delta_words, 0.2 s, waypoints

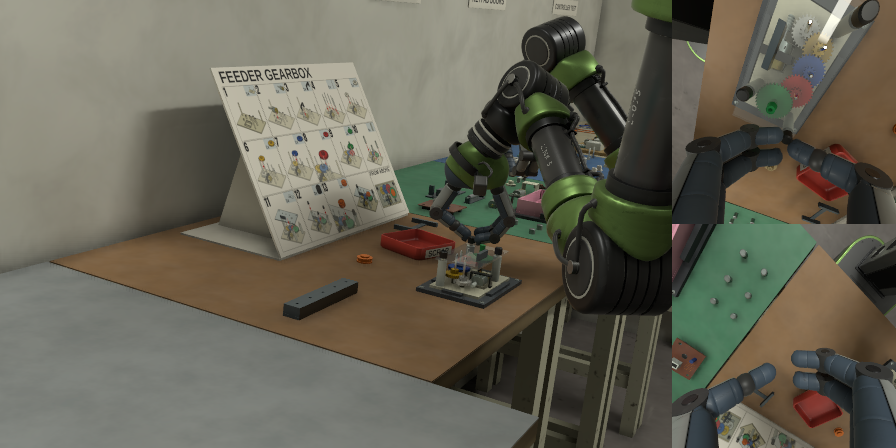R 326 274 1502, 0 100 0, 25 0 -97, 15, tips 0 -16 130, 12 15 131, -12 15 130. L 234 339 1293, 10 99 14, -98 7 17, 4, tips 0 12 129, 12 -9 131, -12 -8 130. Base. Camera 391, 2 25 97, 100 -9 0

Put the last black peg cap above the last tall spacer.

R right 0 open 1t500500500i500500500m500500500 L down 1 close 1t500499500i500502499m500500500 B500500500
